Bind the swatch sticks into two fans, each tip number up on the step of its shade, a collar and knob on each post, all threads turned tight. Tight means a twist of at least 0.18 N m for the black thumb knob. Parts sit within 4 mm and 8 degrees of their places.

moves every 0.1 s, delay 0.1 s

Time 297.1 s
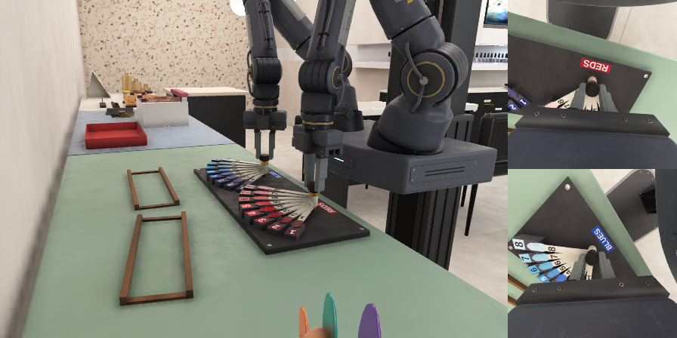C516 R509566513500600500598500481025e500442556 L534566450500600500551500414024e550434471

hold
R501500500500523500500 L500500501500522500500e500500500
R501500500500545500500 L500500501500544500500
R500500500500554500500 L500500501500553500500
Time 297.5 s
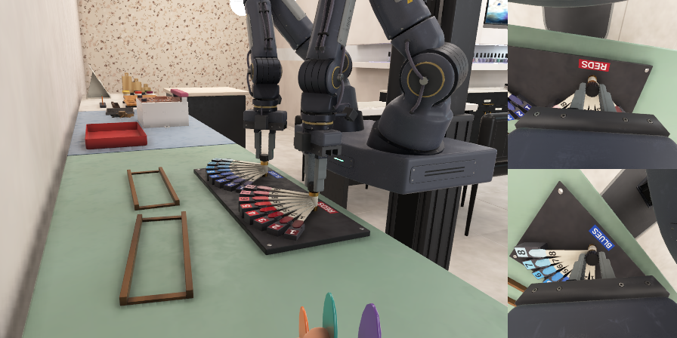C516 R509566513500600500592500461025e501442555 L534566450500600500533500406024e551434471

R500500500500555500500e509491486 L500500501500554500500
R500500500500555500500 L500500501500554500500
R500500501500555500500 L500500502500554500500
R500500501500555500500 L500500502500555500500
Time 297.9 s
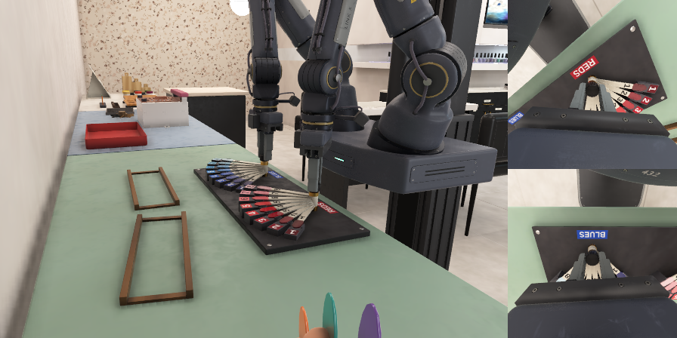C516 R509566513500600500536500407025e504438550 L534566450500600500458500409024e551432463

R500500501501554500500 L500500502500554500500
R500500501501554500500 L500500502501554500500
R500500501501555500500 L500500502501554500500
R500500501501555500500 L500500502501554500500
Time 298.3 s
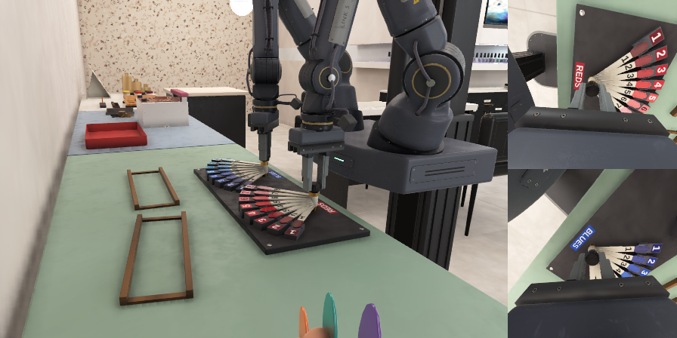C516 R509566513500600499458500409025e508436545 L534566450500600500406500465024e551432457

R500500501501555500500 L500500502500554500500
R500500502501556500500 L500500502500555500500
R500500502501555500500 L500500502501554500500
R500500502501554500500 L501500502501553500500
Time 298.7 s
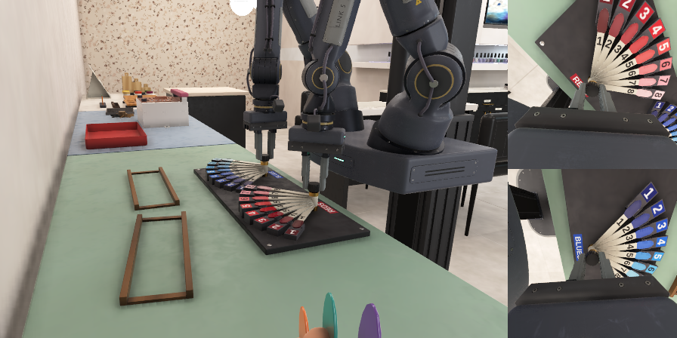C516 R509566513500600499403500476025e514433537 L534566450500600500413500549024e552431449

R500500502501555500500 L501500502500554500500
R501500502501554500500 L501500502500553500500
R501500502501555500500 L501500502500554500500
R501500502500554500500 L501500502500553500500e502504478
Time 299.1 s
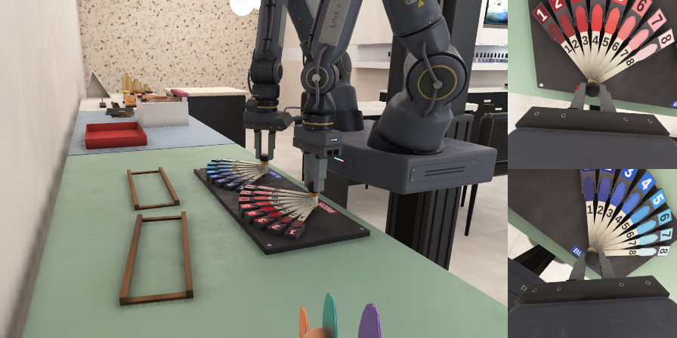C516 R509566513500600500410500544025e518432532 L534566450500600500463500593024e552432445

R501500502500555500500 L501500501500555499500
R501500502500555499500 L501500501500555499500
R501500502500555499500 L501500501500554500500
R501500501500554500500 L501500501500552500500
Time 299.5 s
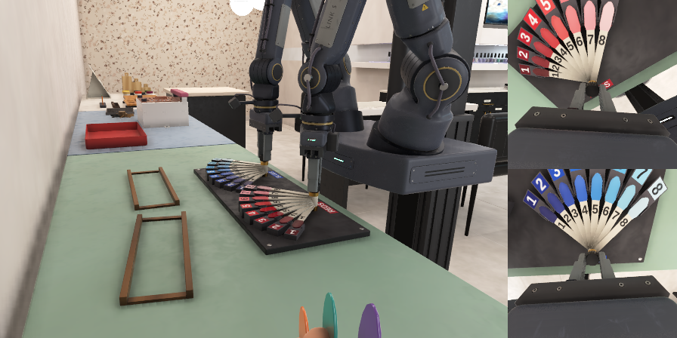C516 R509566513500600500469500595025e522431527 L534566450500600500540500592024e553433436

R501500501500554500500 L501500501500552500500
R501500501500555500500 L500500501500554500500
R501500501500554500500 L500500501500552500500
R501500501500554500500 L500500501500552500500
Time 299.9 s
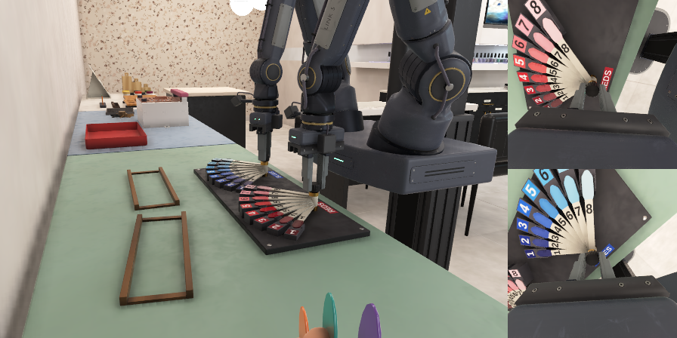C516 R509566513500600500546500589025e526431522 L534566450500600500592500538024e554435428

R501500501500554500500 L500500501501553500500
R501500501500554500500 L500500501501554500500
R501500501500553500500 L500500501500552500500
R501500501500555500500 L500500501500553500500
